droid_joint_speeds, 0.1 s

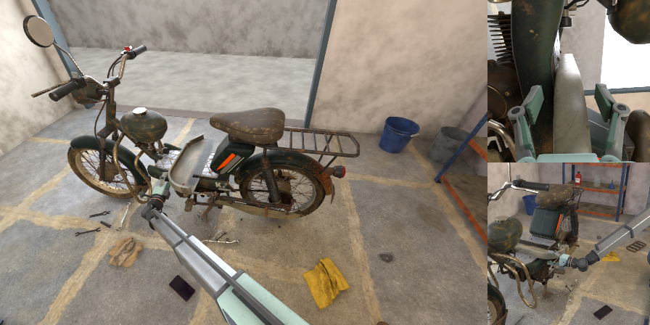R joints -47 67 254 254 69 53 32, 889 640 476, 100 -3 3, -3 -1 100, 72. Torso joints 360. Base. Head 3 41. Camera 39 174 1358, 75 4 -66, 5 -100 0

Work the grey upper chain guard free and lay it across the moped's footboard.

[-0.20, -0.05, -0.047, -0.047, 0.09, 0.19, -0.02, 0.25, 0.000, 0.000, 0.000, 0.00, 0.00, 0.00]
